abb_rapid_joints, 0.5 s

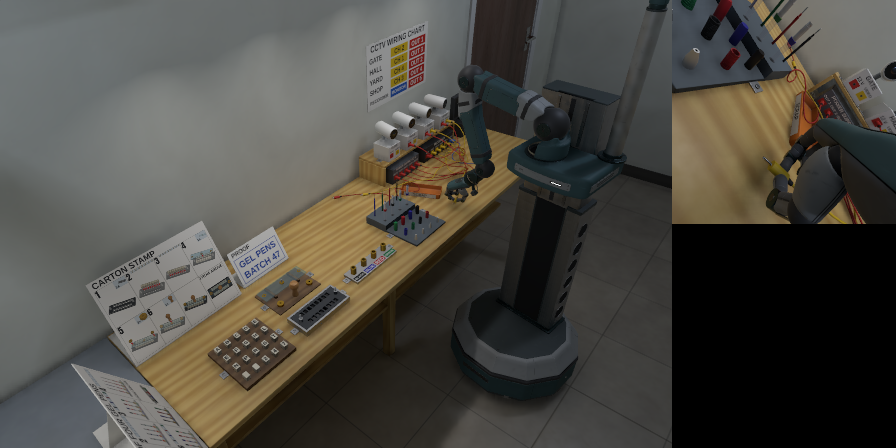R joints 86 69 134 -62 -17, 86 -343 19, -18 -6 -98, 30 -95 1, 0, tips 18 34 106, 19 54 109, 7 44 64. Torso joints 778. Base. Camera 1562 763 1243, -48 -65 -59, -77 63 -6
MoveAbsJ [86.4,69.2,133.8,-61.9,-17.5], vmax, fine, tool0;
g_MoveTo 0.2;
Set_thumb [17.9,34.0,106.2];
Set_index [18.8,54.4,108.9];
Set_middle [6.6,44.1,64.0];
Set_torso [777.8];
Set_base [0.0,0.0,0.0];

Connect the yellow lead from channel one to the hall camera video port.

MoveAbsJ [94.2,52.7,136.0,-41.3,5.9], vmax, fine, tool0;
g_MoveTo 0.0;
Set_thumb [17.9,37.7,103.6];
Set_index [20.6,44.5,102.1];
Set_middle [6.6,45.1,62.0];
